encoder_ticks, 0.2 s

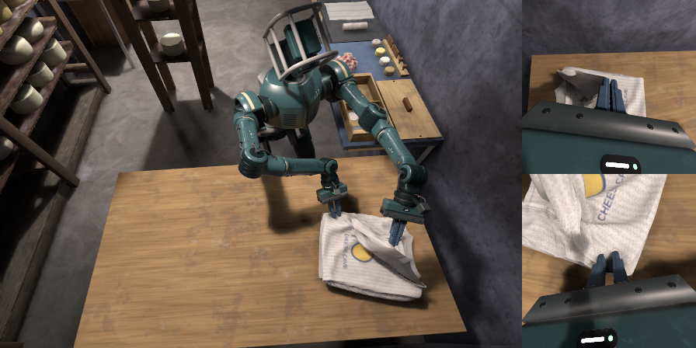R joints 109 22 -117 108 -122 69 102, 536 -74 64, 65 -7 -76, -10 -99 0, 13. L joints 100 -9 -64 16 -97 59 -18, 735 -48 250, 56 -50 -66, -66 -75 0, 2. Torso joints 276. Base. Camera 786 -506 1060, -48 21 -85, 45 89 -3
3288,2297,715,3275,662,2836,3213,13,3182,1942,1325,2235,943,2722,1839,2,276,0,0,2048

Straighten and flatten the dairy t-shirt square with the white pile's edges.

3286,2302,712,3278,660,2833,3213,13,3184,1938,1327,2225,945,2722,1832,0,276,0,0,2048
